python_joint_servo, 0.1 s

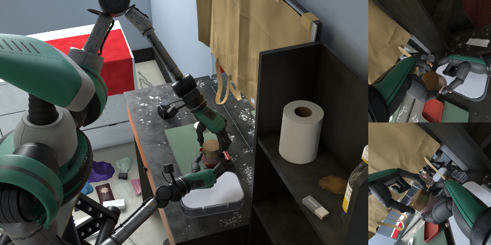R joints 20 0 -56 89 -57 -14 157, 449 249 137, 16 99 1, 99 -16 0, 53, tips 14 12 125, 24 80 125, 6 80 125, -10 42 56, -22 42 51. L joints -11 143 -6 128 86 -5 43, 450 256 174, 0 0 -100, -92 39 0, 51, tips 16 -12 124, 24 -78 125, 7 -79 125, -10 -43 56, -22 -42 51. Torso joints 239. Camera 560 -886 1181, -13 77 -62, 99 14 -4
right.servo_j([0.348, -0.002, -0.973, 1.552, -0.999, -0.236, 2.738])
right.gripper.move(0.053)
right.move_thumb(0.014, 0.012, 0.125)
right.move_index(0.024, 0.080, 0.125)
right.move_middle(0.006, 0.080, 0.125)
right.move_ring(-0.010, 0.042, 0.056)
right.move_little(-0.022, 0.042, 0.051)
left.servo_j([-0.193, 2.504, -0.097, 2.235, 1.509, -0.079, 0.742])
left.gripper.move(0.051)
left.move_thumb(0.016, -0.012, 0.124)
left.move_index(0.024, -0.078, 0.125)
left.move_middle(0.007, -0.079, 0.125)
left.move_ring(-0.010, -0.043, 0.056)
left.move_little(-0.022, -0.042, 0.051)
torso.move(0.239)

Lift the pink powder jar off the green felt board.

right.servo_j([0.348, -0.001, -0.971, 1.552, -0.997, -0.239, 2.739])
right.gripper.move(0.038)
right.move_thumb(0.019, 0.054, 0.113)
right.move_index(0.022, 0.058, 0.122)
right.move_middle(0.006, 0.062, 0.120)
right.move_little(-0.021, 0.042, 0.051)
left.servo_j([-0.178, 2.365, -0.040, 2.259, 1.268, -0.262, 0.968])
left.gripper.move(0.036)
left.move_thumb(0.020, -0.053, 0.112)
left.move_index(0.022, -0.056, 0.120)
left.move_middle(0.005, -0.058, 0.119)
left.move_ring(-0.011, -0.042, 0.056)
left.move_little(-0.021, -0.041, 0.051)
